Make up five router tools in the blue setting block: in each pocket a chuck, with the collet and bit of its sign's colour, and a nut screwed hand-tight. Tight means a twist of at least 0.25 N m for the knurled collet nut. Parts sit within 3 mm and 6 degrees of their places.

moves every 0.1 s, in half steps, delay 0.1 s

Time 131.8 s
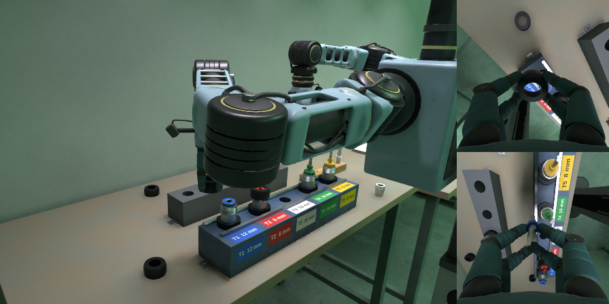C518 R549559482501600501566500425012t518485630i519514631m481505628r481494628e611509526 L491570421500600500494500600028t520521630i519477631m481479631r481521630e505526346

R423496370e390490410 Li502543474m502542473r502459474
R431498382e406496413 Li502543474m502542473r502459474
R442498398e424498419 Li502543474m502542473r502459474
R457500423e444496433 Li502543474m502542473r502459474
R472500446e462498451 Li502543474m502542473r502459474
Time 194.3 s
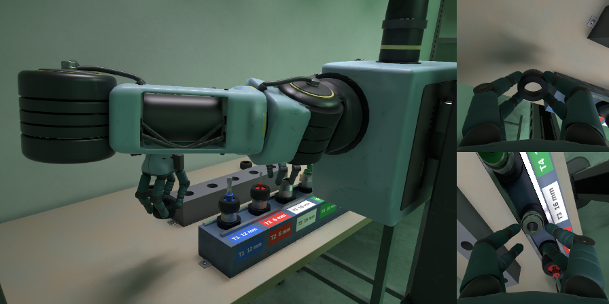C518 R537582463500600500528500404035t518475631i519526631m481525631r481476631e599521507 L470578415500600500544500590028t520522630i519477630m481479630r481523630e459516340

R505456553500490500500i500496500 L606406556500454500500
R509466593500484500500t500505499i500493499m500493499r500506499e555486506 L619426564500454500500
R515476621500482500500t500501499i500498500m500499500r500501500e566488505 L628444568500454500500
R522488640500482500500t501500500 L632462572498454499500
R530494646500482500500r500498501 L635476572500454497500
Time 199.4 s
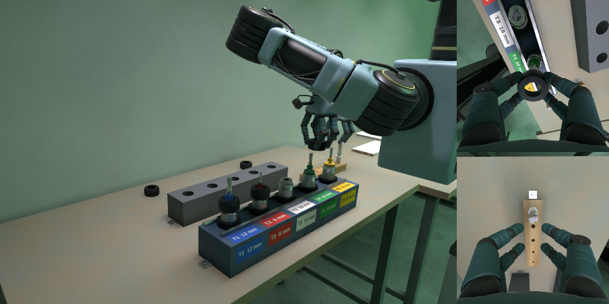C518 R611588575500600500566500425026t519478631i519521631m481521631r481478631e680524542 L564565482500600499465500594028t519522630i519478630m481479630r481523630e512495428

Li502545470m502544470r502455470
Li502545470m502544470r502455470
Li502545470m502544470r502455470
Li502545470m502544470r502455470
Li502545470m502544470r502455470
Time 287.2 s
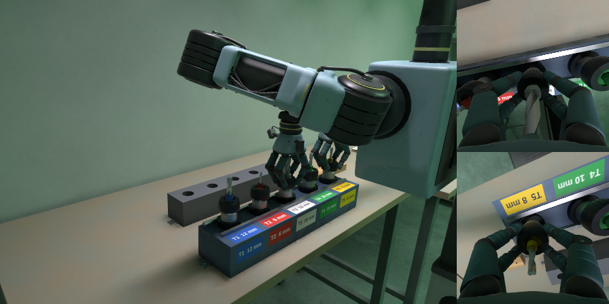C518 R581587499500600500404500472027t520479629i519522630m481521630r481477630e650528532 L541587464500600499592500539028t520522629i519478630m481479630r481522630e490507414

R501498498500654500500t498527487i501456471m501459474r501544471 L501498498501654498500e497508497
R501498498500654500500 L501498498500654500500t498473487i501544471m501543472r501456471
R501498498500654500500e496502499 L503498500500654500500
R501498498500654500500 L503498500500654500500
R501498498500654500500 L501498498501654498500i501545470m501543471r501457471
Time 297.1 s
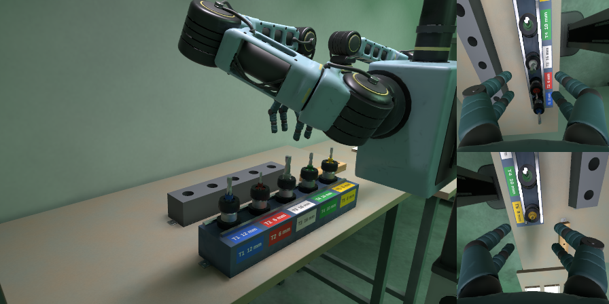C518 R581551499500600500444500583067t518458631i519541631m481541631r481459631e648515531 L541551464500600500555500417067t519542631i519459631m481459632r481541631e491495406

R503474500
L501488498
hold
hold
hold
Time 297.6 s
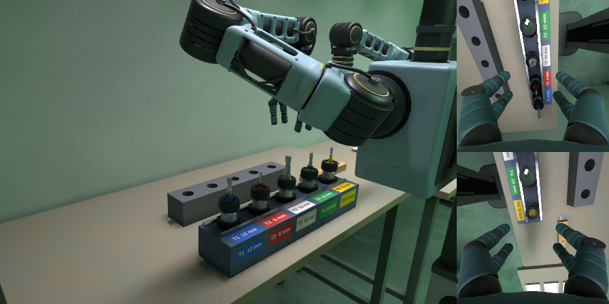C518 R582547500500600500444500583069t518457631i519543631m481542630r481458631e648513531 L541547464500600500555500417069t519543631i519457631m481457631r481543631e492494406

hold
hold
hold
hold
hold
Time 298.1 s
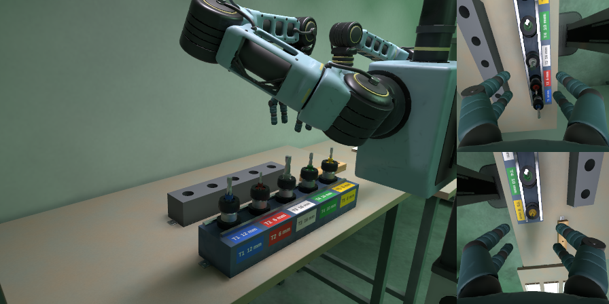C518 R582547500500600500444500583070t518457631i519543631m481542630r481458631e648513531 L541547464500600500555500417069t519543631i519457631m481457631r481543631e492494406

hold
hold
hold
hold
hold
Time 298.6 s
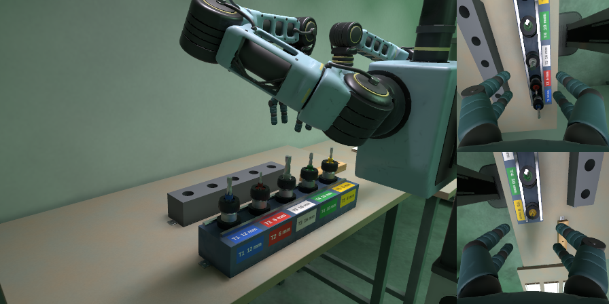C518 R582547500500600500444500583070t518457631i519543631m481542630r481458631e648513531 L541547464500600500555500417069t519543631i519457631m481457631r481543631e492494406

done
